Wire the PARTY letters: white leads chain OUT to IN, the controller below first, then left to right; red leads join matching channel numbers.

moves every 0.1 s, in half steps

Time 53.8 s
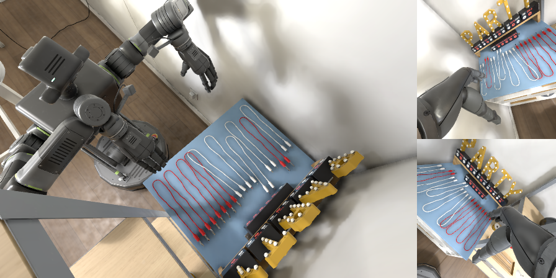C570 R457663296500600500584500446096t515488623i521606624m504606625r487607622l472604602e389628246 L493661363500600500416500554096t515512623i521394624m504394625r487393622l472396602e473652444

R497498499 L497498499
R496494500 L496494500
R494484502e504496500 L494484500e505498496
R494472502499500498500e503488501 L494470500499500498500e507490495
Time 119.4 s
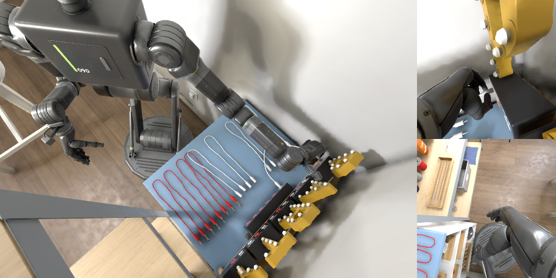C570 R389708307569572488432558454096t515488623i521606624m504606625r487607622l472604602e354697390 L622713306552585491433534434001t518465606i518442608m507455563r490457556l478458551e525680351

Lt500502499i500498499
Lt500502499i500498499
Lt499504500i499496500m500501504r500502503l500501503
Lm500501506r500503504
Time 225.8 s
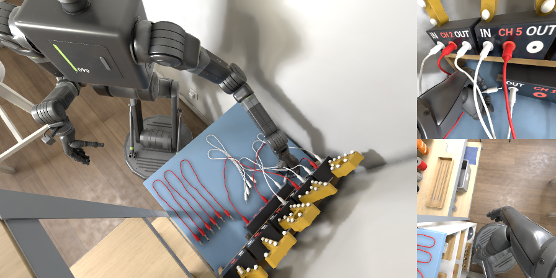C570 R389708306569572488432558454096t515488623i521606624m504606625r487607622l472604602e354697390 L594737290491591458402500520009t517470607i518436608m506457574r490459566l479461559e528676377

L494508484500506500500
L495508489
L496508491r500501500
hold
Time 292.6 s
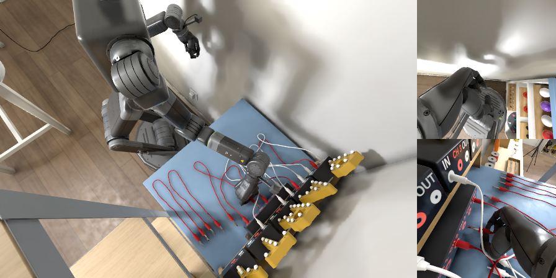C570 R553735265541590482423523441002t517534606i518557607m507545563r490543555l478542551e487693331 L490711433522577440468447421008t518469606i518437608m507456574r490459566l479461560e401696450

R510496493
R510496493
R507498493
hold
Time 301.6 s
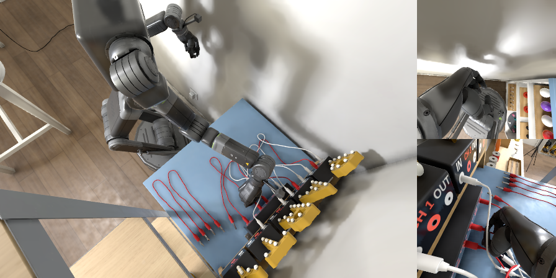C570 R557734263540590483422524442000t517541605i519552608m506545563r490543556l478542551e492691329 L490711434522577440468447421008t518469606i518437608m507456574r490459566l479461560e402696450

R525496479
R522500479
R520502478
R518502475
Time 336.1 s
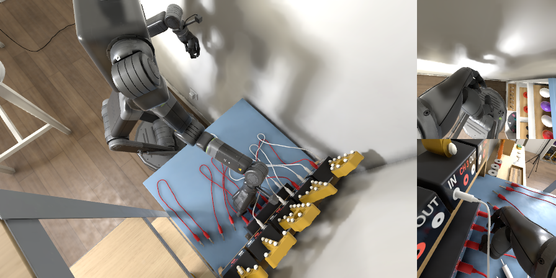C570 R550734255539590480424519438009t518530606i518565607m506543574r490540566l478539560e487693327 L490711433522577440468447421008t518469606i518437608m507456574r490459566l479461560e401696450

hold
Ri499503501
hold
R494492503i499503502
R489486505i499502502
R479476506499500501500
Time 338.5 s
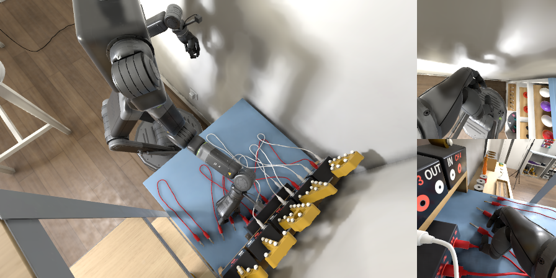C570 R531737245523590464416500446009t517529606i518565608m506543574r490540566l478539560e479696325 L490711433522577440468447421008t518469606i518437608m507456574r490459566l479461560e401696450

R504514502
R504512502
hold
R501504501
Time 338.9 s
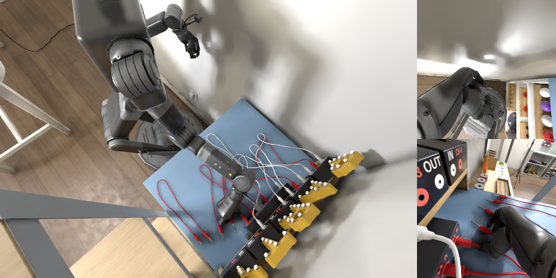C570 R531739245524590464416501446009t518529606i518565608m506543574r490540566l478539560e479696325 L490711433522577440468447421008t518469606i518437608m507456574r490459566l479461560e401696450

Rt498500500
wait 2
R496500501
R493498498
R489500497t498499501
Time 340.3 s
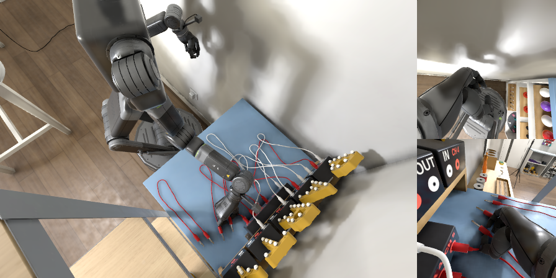C570 R529739244524590465415502447008t518530607i518563608m506543574r490540566l478539560e478696324 L490711433522577440468447421008t518469606i518437608m507456574r490459566l479461560e401696450

R503500503504504493500i500495500
R501500501i500495500
Rt500500499i500499500
R501500501500500500500t500503498i501495498m500500499r500500499l500500499
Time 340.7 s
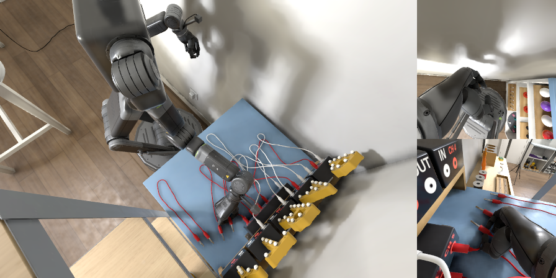C570 R529739244526590466415505448005t518531607i518559608m507543574r490540566l478539560e478696324 L490711433522577440468447421008t518469606i518437608m507456574r490459566l479461560e401696450

Rt501509495i502491495m500500497r500500497l501500497
Rt501513494i502488493
Ri502488494m500500497r500500497l501501497
Rt501508497i502492496m500500497r500500497l501501497
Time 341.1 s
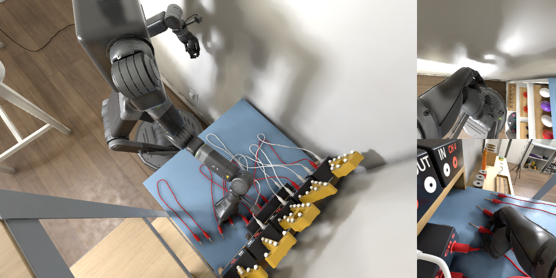C570 R530739244526590466415505448001t517534605i519557607m507543571r490540562l479539556e478696324 L490711433522577440468447421008t518469606i518437608m507456574r490459566l479461560e401696450

Rt501505499i501495498m500500497
R501498501t501507497i501492496m500500497r500500497l500500498
R500490503500498500500t501505498i501494497m500500497l500500498
R500480503501496499500m500500497r500501497l500500498
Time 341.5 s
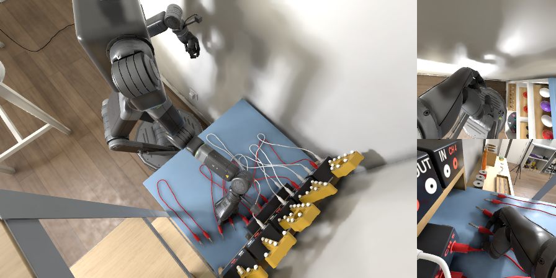C570 R529738244527590467415505447001t517534606i519557608m507543567r490540559l479540553e478696324 L490711433522577440468447421008t518469606i518437608m507456574r490459566l479461560e401696450

R500462506503494497500m500500497l500501498
R504444507503490494500i501493497m500500497r500501498
R512428510507486490500m500501498r500501498l500501499
R520418509512480486500e502500490
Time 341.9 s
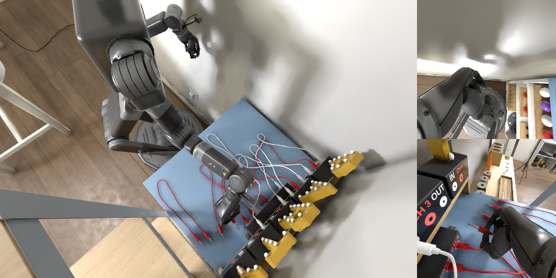C570 R531726246534590473420512441002t517534606i519557608m507544563r490541557l478541552e477696325 L490711433522577440468447421008t518469606i518437608m507456574r490459566l479461560e401696450

R527420505513476485500e506496480
R528432495512476486500m500501499r499502499l500501499e509494475
R531452487510478488500
R530472482506482489500
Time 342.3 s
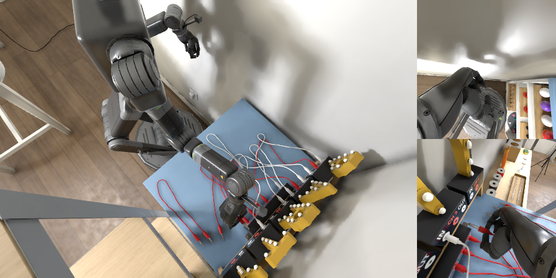C570 R536715245545588485431524432002t517534606i519557609m507545563r490543556l478542551e479695321 L490711433522577440468447421008t518469606i518437608m507456574r490459566l479461560e401696450

R524486485
R517492489
R510496496
R504498502500500500500
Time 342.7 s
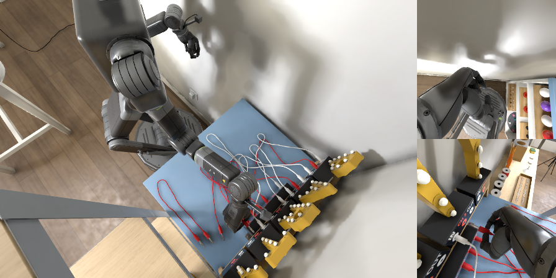C570 R540713242548587488435526429002t517534606i519557609m507545562r490543555l478542551e481694318 L490711433522577440468447421008t518469606i518437608m507456574r490459566l479461560e401696450

R501498501
hold
hold
R504498499500498500500
R510498496501496501500
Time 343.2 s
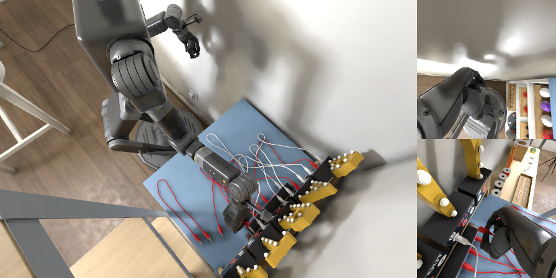C570 R541713242548587489435527428002t517534606i519557609m507545562r490543555l478542551e481694318 L490711433522577440468447421008t518469606i518437608m507456574r490459566l479461560e401696450

R511498495501496501500
R511498495
R509498495
R509496495
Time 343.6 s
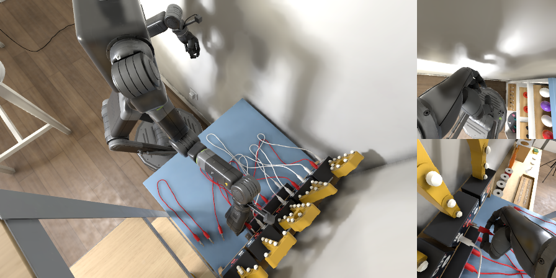C570 R543713240548587490436527428002t517534606i519557609m507545562r490543555l478542551e483693316 L490711433522577440468447421008t518469606i518437608m507456574r490459566l479461560e401696450

hold
hold
hold
R506498497t501507497i501492495m500500501r500500501l501500501
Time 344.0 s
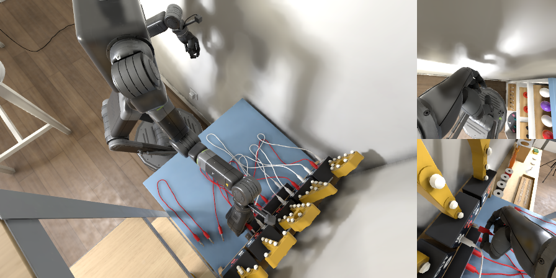C570 R543713240548587490436527428002t517534606i519557609m507545562r490543555l478542551e483693315 L490711433522577440468447421008t518469606i518437608m507456574r490459566l479461560e401696450

R509498495t501512494i502487492l501499501
R512498492t502515492i503485490
R512500492
R513498490t502516491i503483489
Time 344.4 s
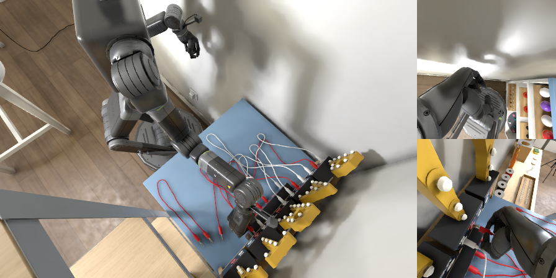C570 R544713238547587490436527428001t516535605i518557608m507545563r490543557l478541552e485692314 L490711433522577440468447421008t518469606i518437608m507456574r490459566l479461560e401696450

R514496489t503519490i504481487r500500499l500501499
R519496485t505522487i505478484
R522496482t506524485i506476481
R525496479t507526482i506474479m500500499
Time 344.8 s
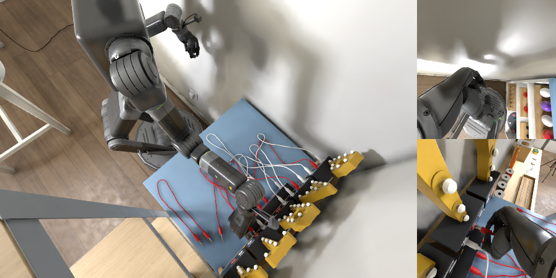C570 R545713237547588490435527428001t513535605i518557608m507545563r490543556l478542551e486691313 L490711434522577440468447421008t518469606i518437608m507456574r490459566l479461560e402696450

R527496477499498499500t508528480i507472476
R523498481
R522496482
hold
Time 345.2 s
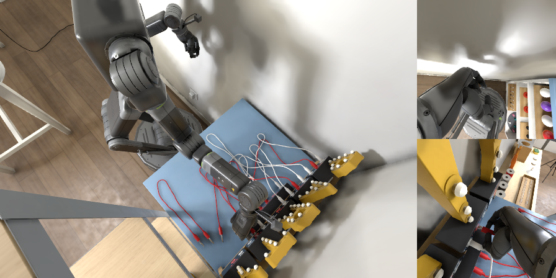C570 R547713236547588490435527429000t512537604i518559608m507545562r490543556l478542551e488690312 L490711434522577440468447421008t518469606i518437608m507456574r490459566l479461560e402696450

hold
hold
R504504496500500500500
hold
hold
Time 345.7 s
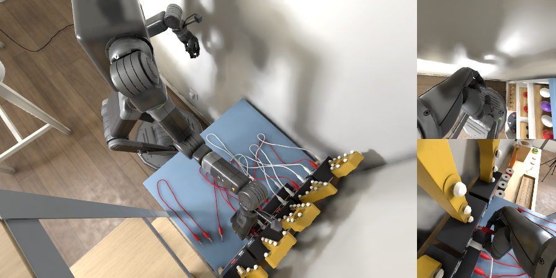C570 R547713236547588490434527429000t513537604i518558608m507545562r490543556l478542551e488690312 L490711433522577440468447421008t518469606i518437608m507456574r490459566l479461560e402696450

hold
R501500499500500500500
hold
hold
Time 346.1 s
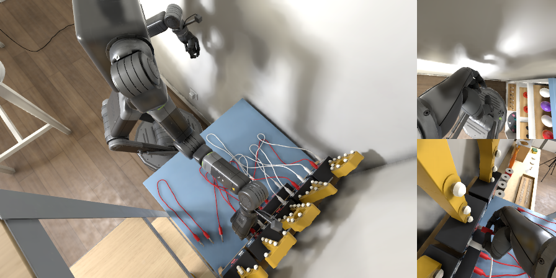C570 R547713237547588490434527430000t514537604i518558608m507545562r490543556l478542551e488690312 L490711433522577440468447421008t518469606i518437608m507456574r490459566l479461560e402696450

hold
hold
R501498501500500500500
hold
hold
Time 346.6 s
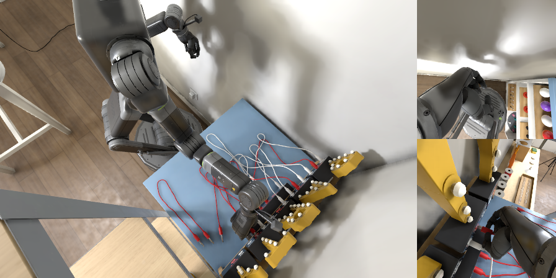C570 R547713237547588490434527430000t514537604i518558608m507545562r490543556l478542551e488690313 L490711433522577440468447421008t518469606i518437608m507456574r490459566l479461560e401696450

hold
Rt504518490i504480488
Rt501503499i501496499
Rt500499500i500501500
Rt501498499i500501499
Rt500498499i499501499
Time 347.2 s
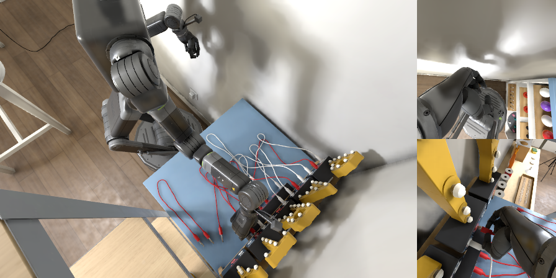C570 R547713237547588490434527430003t514535605i518560609m507545562r490543556l478542551e488690313 L490711433522577440468447421008t518469606i518437608m507456574r490459566l479461560e401696450

Rt500498500i499502500
R504500499t500498500i500502500
R510498490499496499500
R512496489499494499500
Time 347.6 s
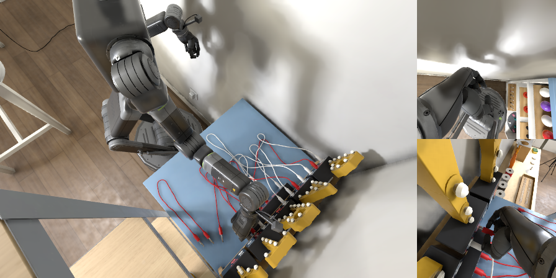C570 R548713236547588490435527429006t514532604i518562608m507545562r490543556l478542551e488690312 L490711433522577440468447421008t518469606i518437608m507456574r490459566l479461560e401696450

hold
R500498506
R495498510
R491498514
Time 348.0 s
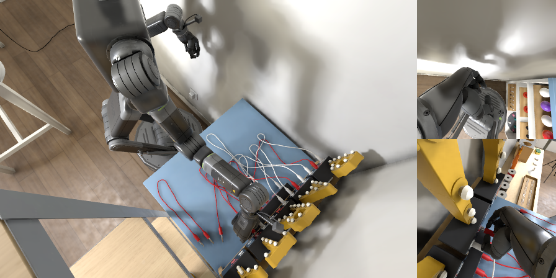C570 R548713235548587491436527428006t514532604i518562608m507545562r490543556l478542551e488690312 L490711433522577440468447421008t518469606i518437608m507456574r490459566l479461560e401696450

R485496519t501501501m500499503r500499502l500499501
R480496525t502500501m500499506l501497503
R477498528t503500501r500498506l501497506
R481498524m500500506r500499504l501499504
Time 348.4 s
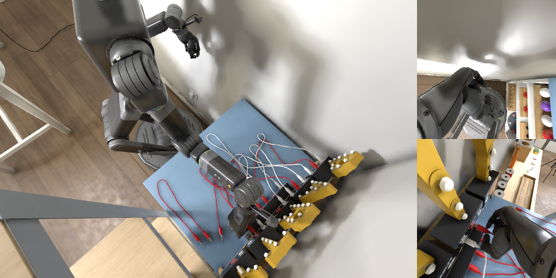C570 R544713240548587490436527428006t516532605i518562608m507544567r490541559l478539554e485692315 L490711433522577440468447421008t518469606i518437608m507456574r490459566l479461560e401696450

R490498515t502499501m500500506l500500502
Rr500498503l500500502
Rm500500503r500498503
Rr500499503
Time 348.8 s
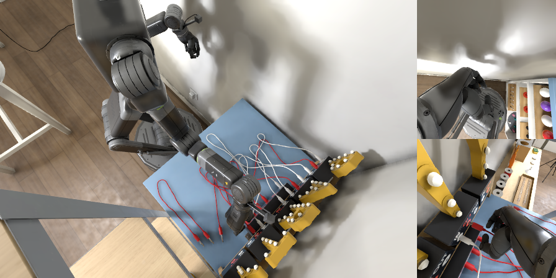C570 R542713241548587490436527428006t517532606i518562608m507544573r490539563l478539557e484693317 L490711433522577440468447421008t518469606i518437608m507456574r490459566l479461560e401696450

Rl501500502
Rr500501501
Rr500501501
R503496503r500501501l500500501
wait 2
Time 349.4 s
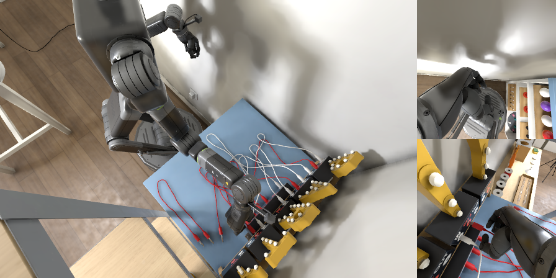C570 R543713241548587491436527428006t517532606i518562608m507544574r490540566l479539559e484693317 L490711433522577440468447421008t518469606i518437608m507456574r490459566l479461560e401696450

hold
Rt500504500i500495499
Rt500505500
Ri500495500
Ri501495500
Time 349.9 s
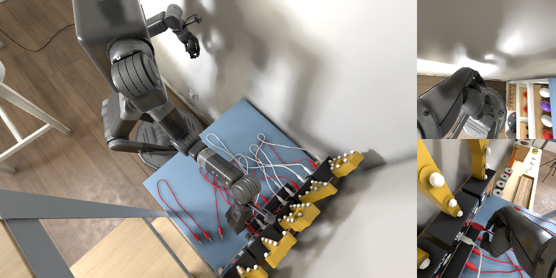C570 R543713241548587491436527428000t518536606i518557608m507544574r490540566l479539560e484693317 L490711433522577440468447421008t518469606i518437608m507456574r490459566l479461560e401696450

Ri501495500
Rt500501500i501495500
Rt500502500i500501500
Rt500503500
Rt500504500i499501499
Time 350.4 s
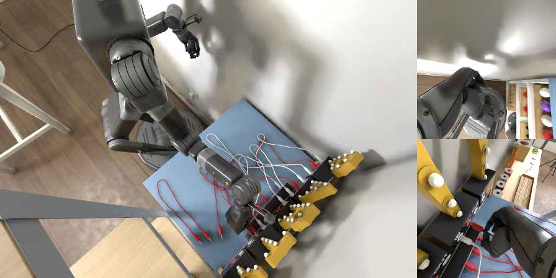C570 R543713241548587491436527428000t517538606i519555608m507544574r490540566l479539560e484693317 L490711433522577440468447421008t518469606i518437608m507456574r490459566l479461560e401696450

Rt500504500
R503498500t500504500
R506498497t500502500
R510498493t501505497i501494497m500500499r500500499l500500499
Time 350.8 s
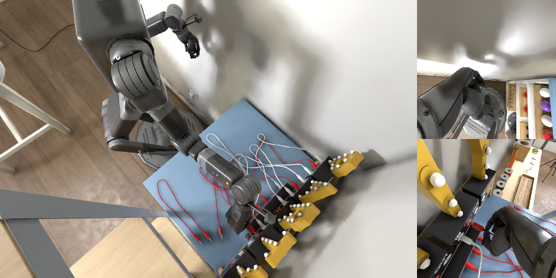C570 R543713241547588491436527428000t516541607i518556608m507544574r490540566l479539560e484692316 L490711433522577440468447421008t518469606i518437608m507456574r490459566l479461560e401696450

R513498490t503513491i503486492m500500497r500500497l501500497
R516498488t505520485i505480485
R516496485t506521484i505479484m500500497r500500497l501501497
R519496485t506521485i505478484m500500497r500500497l501500497
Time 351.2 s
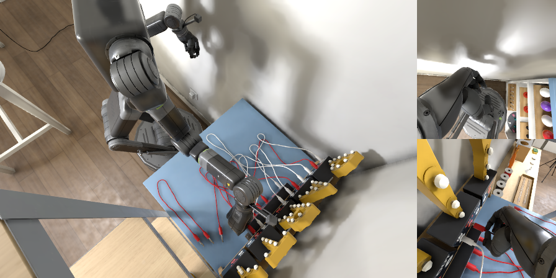C570 R543713240547588491436527428000t515541605i518557609m507544571r490540563l479539557e485692315 L490711433522577440468447421008t518469606i518437608m507456574r490459566l479461560e401696450

R522496482m500500497l500500498
R523498481m500500497r500500497l500500498
R523498478m500500497l500500498
R516502485499498499500m500500497r500501497l500501498
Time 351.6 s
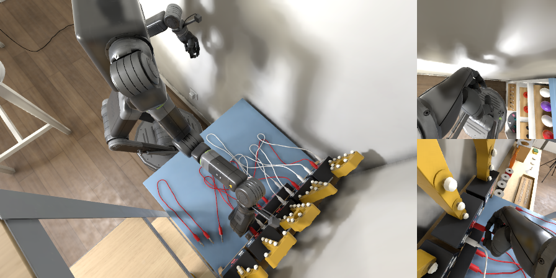C570 R545713239547588491436527428000t514542605i518557609m507544567r490540559l479540554e487691314 L490711433522577440468447421008t518469606i518437608m507456574r490459566l479461560e402696450

hold
Rm500500497r500501498l500501498
hold
hold
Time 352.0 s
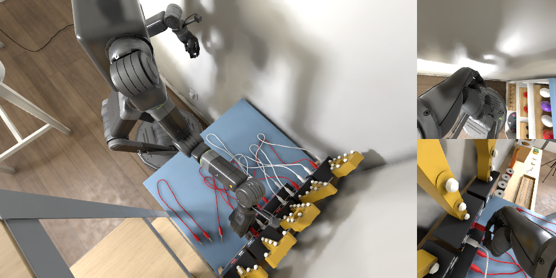C570 R546713239547588490436527428000t514542605i518557609m507544564r490541557l478541552e487691314 L490711433522577440468447421008t518469606i518437608m507456574r490459566l479461560e402696450

R503502497m500501499r499501499l500501499
R497502506
R496502507
hold
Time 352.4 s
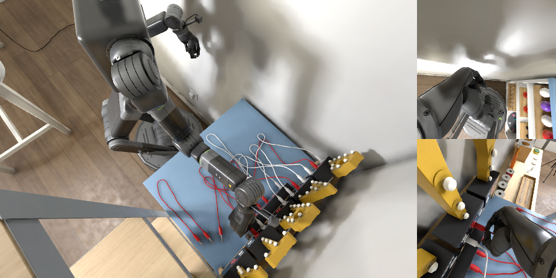C570 R545713239548587490436527428000t516542605i518556609m507545563r490542556l478542551e486692315 L490711433522577440468447421008t518469606i518437608m507456574r490459566l479461560e402696450

hold
hold
Rt504517488i504481485m500500501r500501500l500500501
Rt503506496i502492493m500499505r500500503l500500503
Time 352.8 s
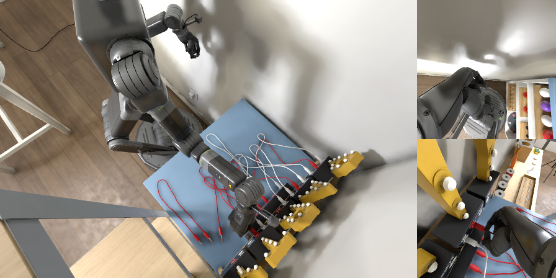C570 R545713239548587490436527428000t516542605i519556609m507545563r490542556l478542551e486692315 L490711433522577440468447421008t518469606i518437608m507456574r490459566l479461560e401696450

Rt501490501i499506498m499501507r500498508l501498506
Rt500485503i498511499m499499509l501498507
Rt500483503i498513500m500499507r500499503
Rt500490502i499508501r500500502l501499503
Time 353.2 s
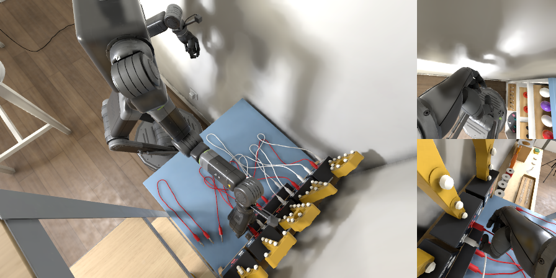C570 R545713239548587491436527428007t517531607i518563607m506544571r490540563l478540557e485692315 L490711433522577440468447421008t518469606i518437608m507456574r490459566l479461560e401696450

Rt500497499i500502500m500500502r500500502l500500501
Rt500501499l500500501
R501498501r500500502
hold
R500494503
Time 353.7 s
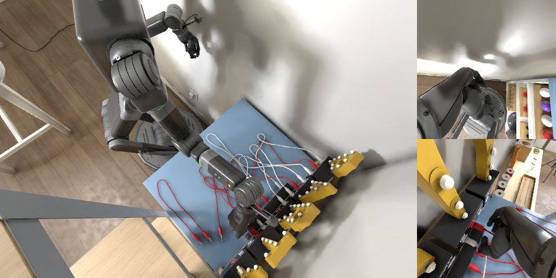C570 R545713239548587490436527428015t517526607i517568607m506544574r490540566l478539560e485692315 L490711433522577440468447421008t518469606i518437608m507456574r490459566l479461560e401696450

R496488504
R489480505499502501500
R480472505497504503500
R473474504497512506500e492502497
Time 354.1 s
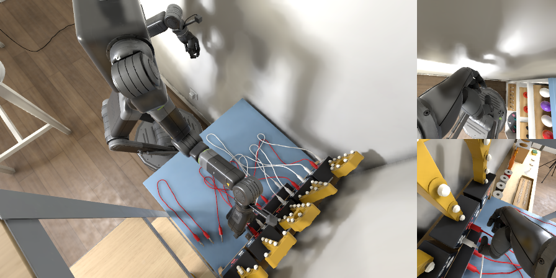C570 R543711240547587490436526428015t517526607i517568607m506544574r490540566l478539560e485692316 L490711433522577440468447421008t518469606i518437608m507456574r490459566l479461560e401696450

R465482500494520508500
R460492499491526511500
R459500497491530514500
R459510497491532514500
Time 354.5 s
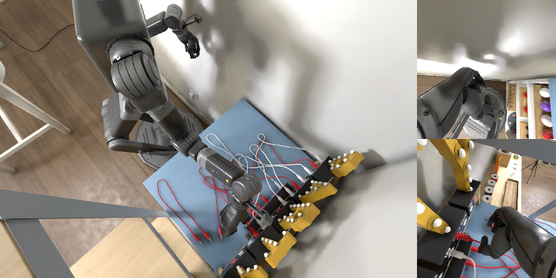C570 R534708239538590477422518439015t517526607i517568607m506544574r490540566l478539560e484692316 L490711433522577440468447421008t518469606i518437608m507456574r490459566l479461560e401696450

R460522496493532513500
R463536496493534513500
R465546495493534513500
R466552493493532513500
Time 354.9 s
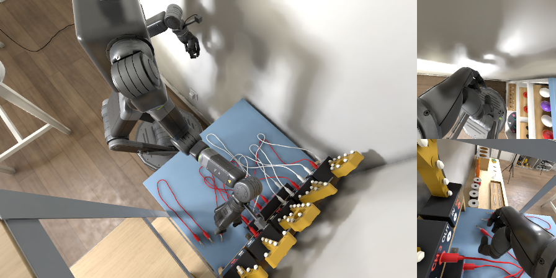C570 R525715237523591465409507459015t517526607i517568607m506544574r490540566l478539560e484693318 L490711433522577440468447421008t518469606i518437608m507456574r490459566l479461560e401696450

R468552492493530510500
R475552494494528508500
R485554495497522506500
R493548496498514504500
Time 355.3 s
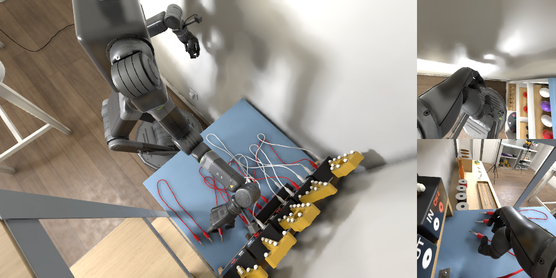C570 R519726235510591459403501477015t517526607i517568607m506544574r490540566l478539560e486692317 L490711433522577440468447421008t518469606i518437608m507456574r490459566l479461560e401696450

R499536496499508501500
R501522499
hold
hold
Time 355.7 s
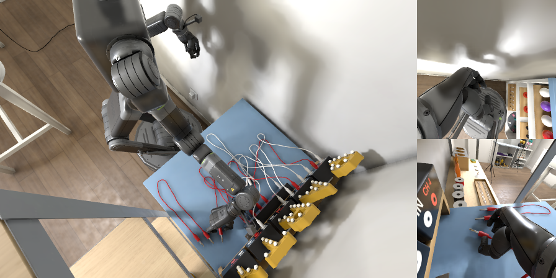C570 R519732234508590458402500480015t517526607i517568607m506544574r490540566l478539560e487692317 L490711433522577440468447421008t518469606i518437608m507456574r490459566l479461560e401696450

hold
R501508501
R504520502500502500500
R504526502
